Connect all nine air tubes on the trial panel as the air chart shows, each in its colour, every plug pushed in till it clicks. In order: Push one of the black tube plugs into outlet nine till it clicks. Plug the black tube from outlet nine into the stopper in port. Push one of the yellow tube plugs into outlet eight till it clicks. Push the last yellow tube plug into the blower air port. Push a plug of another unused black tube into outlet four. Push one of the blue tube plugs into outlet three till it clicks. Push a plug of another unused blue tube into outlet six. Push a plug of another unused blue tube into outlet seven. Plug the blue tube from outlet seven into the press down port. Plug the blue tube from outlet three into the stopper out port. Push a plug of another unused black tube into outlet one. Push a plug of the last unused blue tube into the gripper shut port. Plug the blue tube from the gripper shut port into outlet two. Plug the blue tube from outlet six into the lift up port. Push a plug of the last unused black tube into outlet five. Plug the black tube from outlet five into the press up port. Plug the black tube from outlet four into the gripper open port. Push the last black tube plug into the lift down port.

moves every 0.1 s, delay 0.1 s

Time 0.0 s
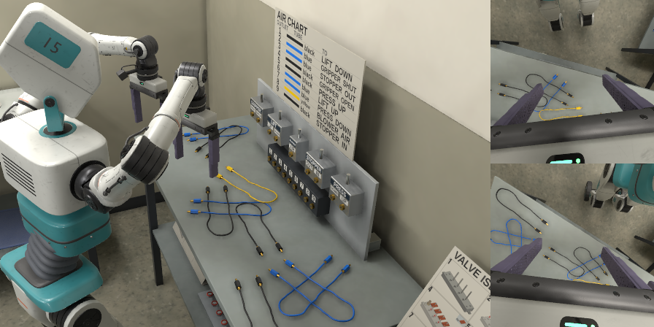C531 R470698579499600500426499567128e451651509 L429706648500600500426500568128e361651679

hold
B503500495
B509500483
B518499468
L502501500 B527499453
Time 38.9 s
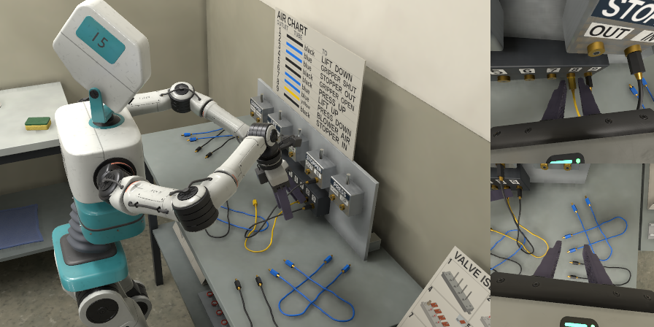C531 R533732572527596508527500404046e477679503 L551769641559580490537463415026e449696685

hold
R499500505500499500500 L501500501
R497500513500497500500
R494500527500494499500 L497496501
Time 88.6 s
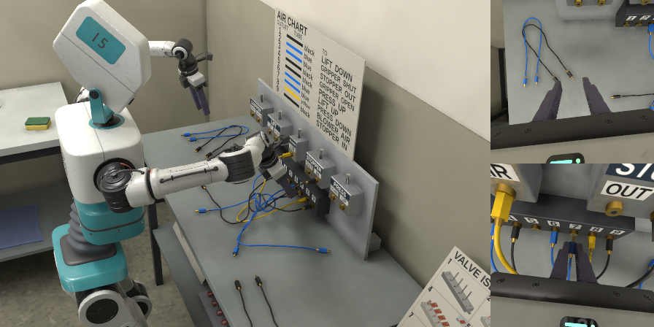C531 R544769649546587520540501408014e499688565 L463732733524596514552500415046e373675737

R502500501
R504501502
R505500503
R507500503
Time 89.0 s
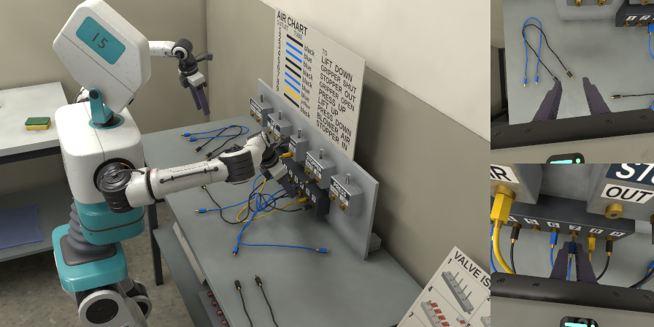C531 R545769649545587521540501408014e499689565 L463732733524596515552500415046e373675737

R508500503
R510500504
R511500504
R511500504
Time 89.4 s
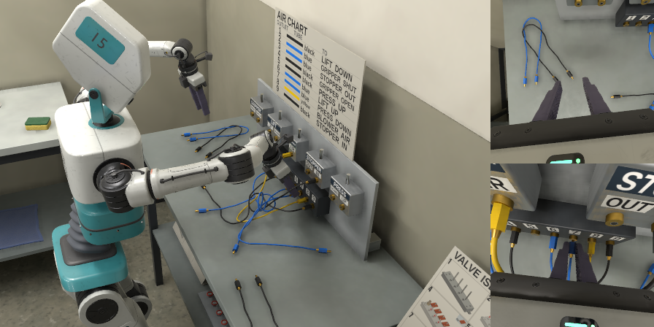C531 R546769650544587520540501408014e499690567 L463732733524596515552500415046e373675737

R511500504
R508500503
hold
R503500501
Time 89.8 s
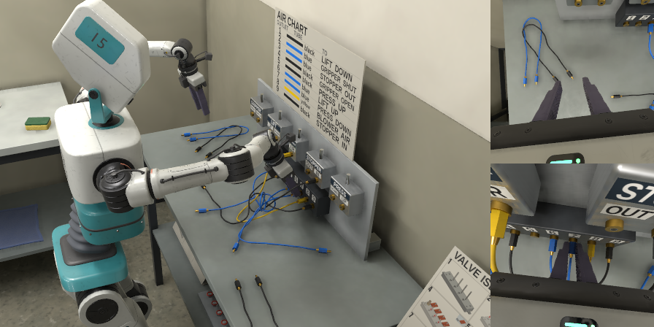C531 R548769651544588520540501408014e498690568 L462732733524596515552500415046e373675737

R499500499
R498500499
hold
hold
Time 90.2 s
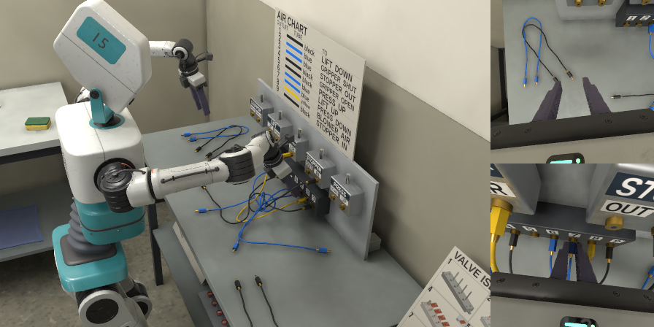C531 R548769651545587521540501408014e499690567 L463732733524596514552500415046e373675737

R500499500
hold
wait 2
R499500500500500500511
hold
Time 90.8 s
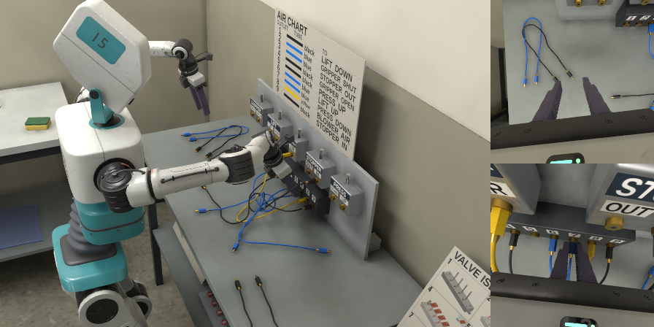C531 R548769651545587521540501409014e499690567 L463732733524596514552500415046e373675737

R499500499
R499500499
hold
hold
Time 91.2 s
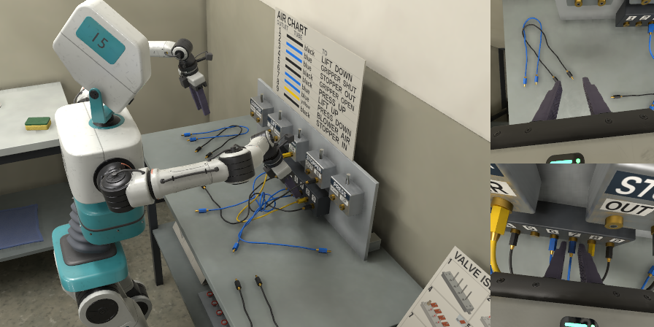C531 R547769651545587521540501409025e499690567 L463732733524596514552500415046e373675737

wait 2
R499497500
R494489498
R489476495
R486458493500502500500
R487446492500504500500
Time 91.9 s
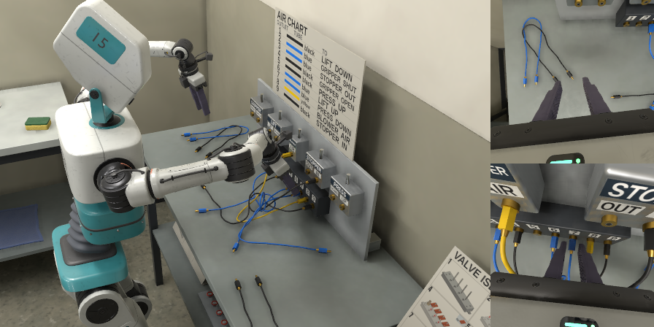C531 R545764650545587521540501409025e498687564 L463732733524596514552500415046e373675737

R495441488500507500500
R505446478499509501500
R515462461499510501500e493480478
R522479448500511500503
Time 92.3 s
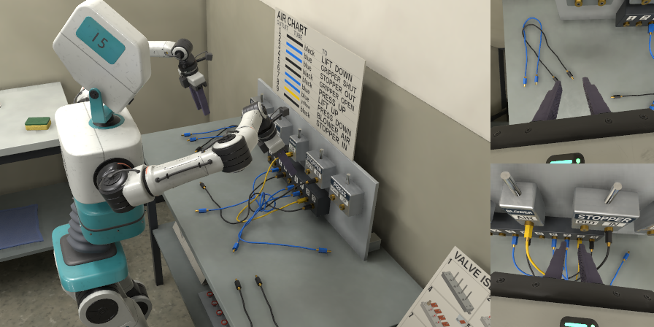C531 R543740643547587517532501405025e496675559 L463732733524596514552500415046e373675737

R525490442500512500500
R525498441500512500510
R525506442499512500500
R524516445499512500517
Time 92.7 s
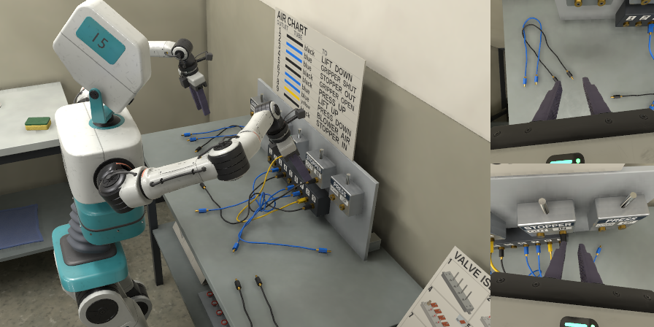C531 R554734619549587509515501401025e494673543 L463732733524596514552500415046e373675737

R522530450499512500500
R518543459500511500504e501515485
R512553472500510500500
R507556484499509500500
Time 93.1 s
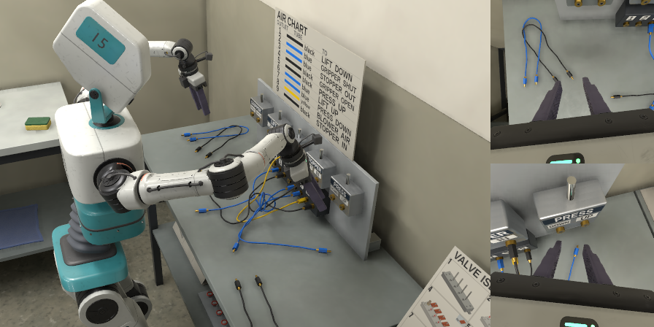C531 R564747598550587499497501400046e494679533 L463732733524596514552500415046e373675737

R503552494499507500500
R500541499500504499500
R499527500500502499500
R500516500
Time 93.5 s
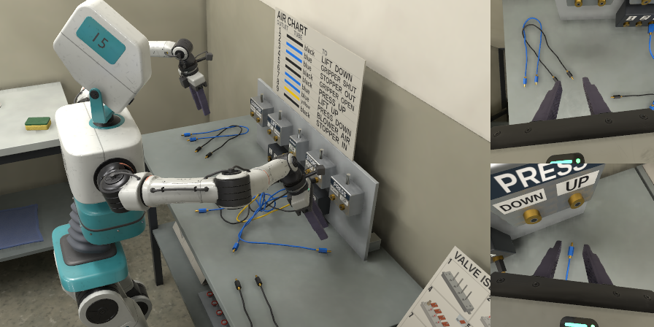C531 R566769594549587494487500401046e497688535 L463732733524596514552500415046e373675737

R500507501
hold
hold
hold
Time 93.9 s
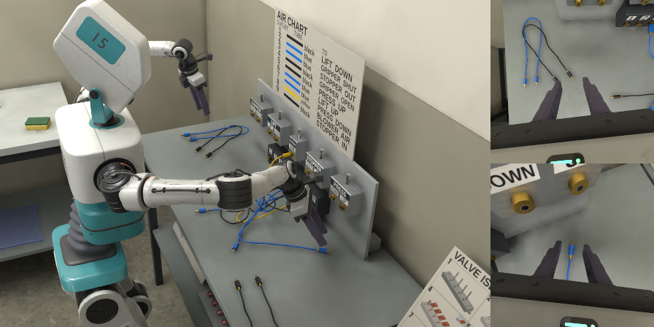C531 R565773594550587493486500401046e498690536 L463732733524596514552500415046e373675737

hold
R501506500500500500476
R501513499500501500500
R500520499
R500524500501501500500
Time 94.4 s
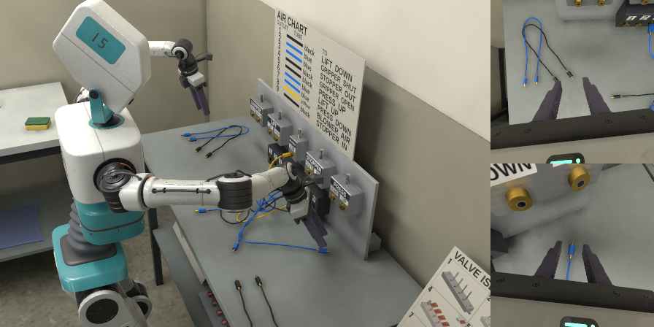C531 R566776594549587493485500401034e498691537 L463732733524596514552500415046e373675737

R500520500e502506505
R500512500e501501504
R500505500e501502502
hold
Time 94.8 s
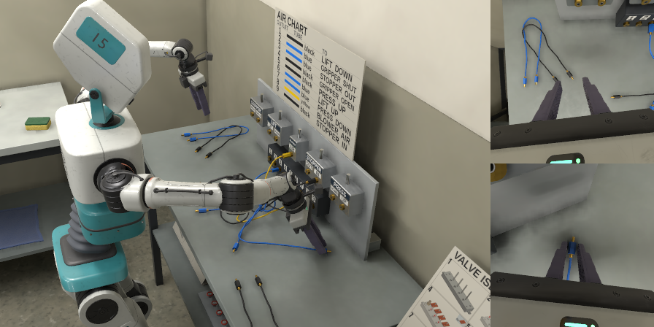C531 R566784594549587493484501401022e499694539 L463732733524596514552500415046e373675737

hold
R500500500500500500478
hold
hold
hold
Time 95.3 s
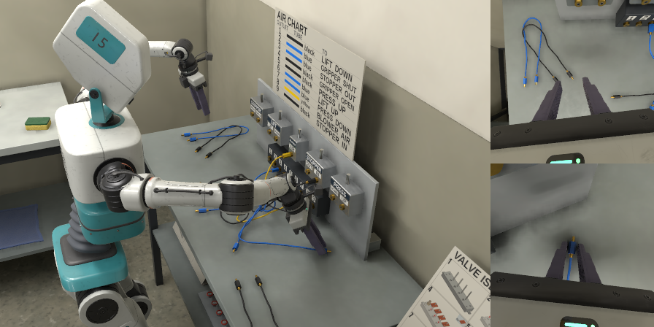C531 R566784594549587493484501401022e499695539 L463732733524596514552500415046e373675737

hold
hold
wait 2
R500490500
R500478500500499500500
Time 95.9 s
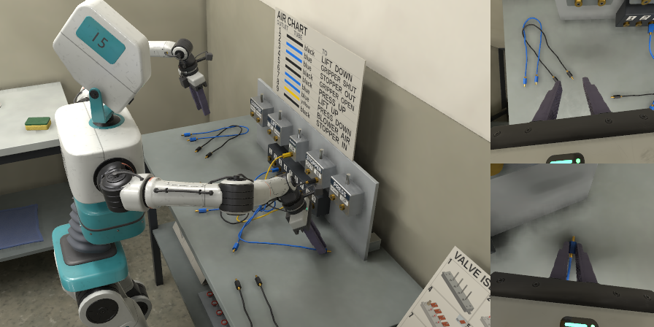C531 R566784594549587493484501401014e499695539 L463732733524596514552500415046e373675737

R498463500500495500500
R495452501499489500500
R490447502499483500500
R485448504500479500500e484479471
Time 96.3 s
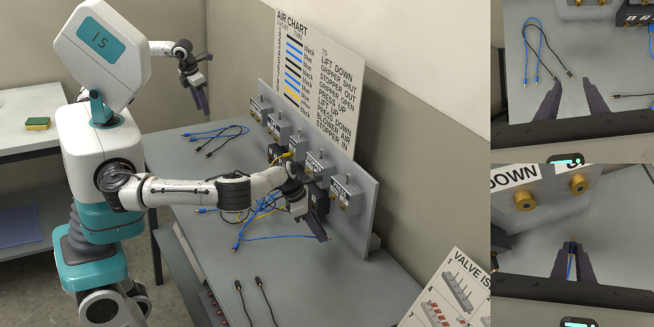C531 R565769594550586497493501400014e497688533 L463732733524596514552500415046e373675737

R481451505500478500500
R479454507500478500500
R483462511500480500500
R492473515500484501500
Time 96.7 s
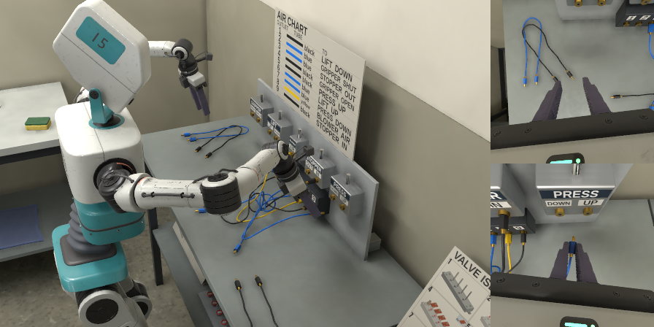C531 R557747596549586513525501403014e490681520 L463732733524596514552500415046e373675737

R509491515500490501500
R523505514500495500500
R522508510
R514503506
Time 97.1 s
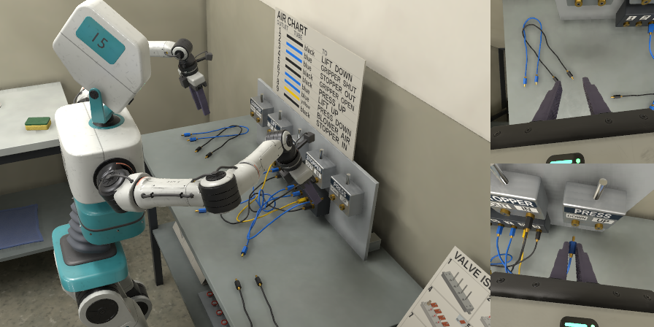C531 R559742602546586521541501409014e491681523 L463732733524596515552500415046e373675737

R507500502
hold
hold
hold
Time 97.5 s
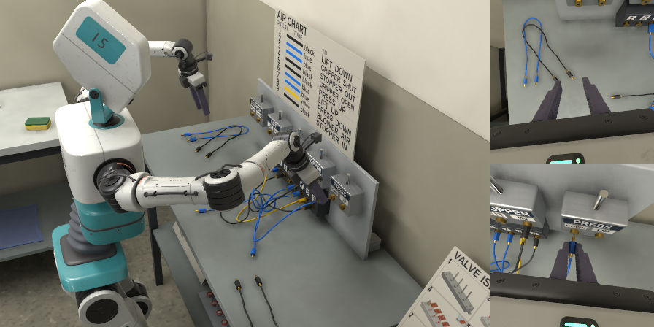C531 R563743604546586522541501409014e492681526 L463732733524596515552500415046e373675737

hold
hold
hold
hold
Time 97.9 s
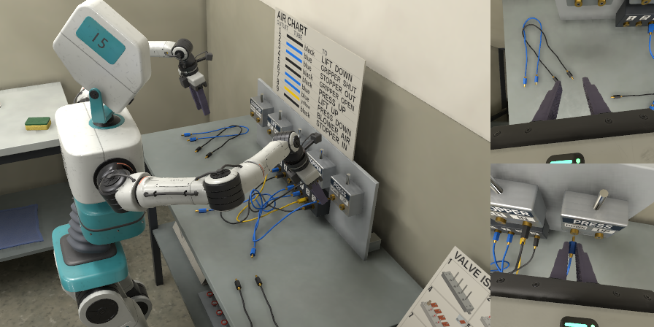C531 R563743604546586522541501409014e492681526 L463732733524596514552500415046e373675737

R501500500
R502499501500500501500
R504499502
R506500503
